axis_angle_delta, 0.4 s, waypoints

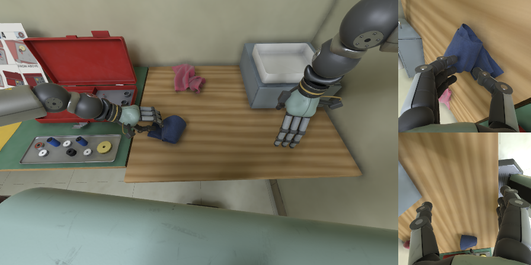R 448 -232 164, 1 1 -100, -100 3 -1, 126, tips 0 -76 145, 23 74 147, 0 73 147, -23 74 147. L 461 223 68, 29 -63 -72, -31 65 -69, 31, tips 0 25 145, 23 -22 147, 0 -23 147, -23 -23 147. Base. Camera 123 8 585, 52 6 -85, 11 -99 0

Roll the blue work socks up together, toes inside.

right position: 0.0 0.0 0.0; rotation: 0.93 -0.36 -0.06 0.1; thumb: 0.0 0.0 0.0; index: 0.0 0.0 0.0; middle: 0.0 0.0 0.0; ring: 0.0 0.0 0.0
left position: -0.5 1.2 5.2; rotation: 0.08 0.65 -0.75 0.1; gripper: 3.1; thumb: 0.0 0.0 0.0; index: 0.0 0.0 0.0; middle: 0.0 0.0 0.0; ring: 0.0 -0.1 0.0
base: 0.0 0.0 0.0
